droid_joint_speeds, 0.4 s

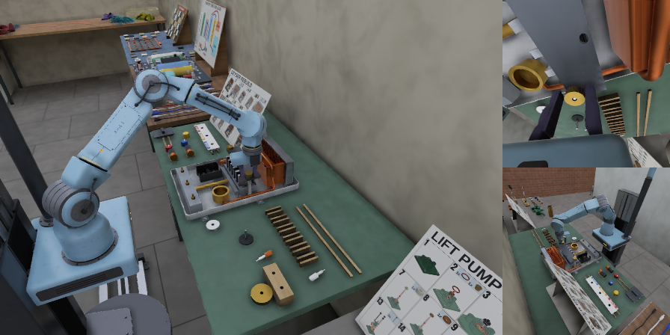R joints -31 51 -50 87 22 73 49, 632 29 102, 0 0 -100, 99 -14 0, 35. Torso joints 455. Base. Camera 284 -844 772, 30 77 -57, 92 -38 -3

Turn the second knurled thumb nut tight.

[0.26, -0.24, 0.63, 0.05, -0.44, -0.32, -1.60, 0.51, 0.000, 0.000, 0.000, 0.000]
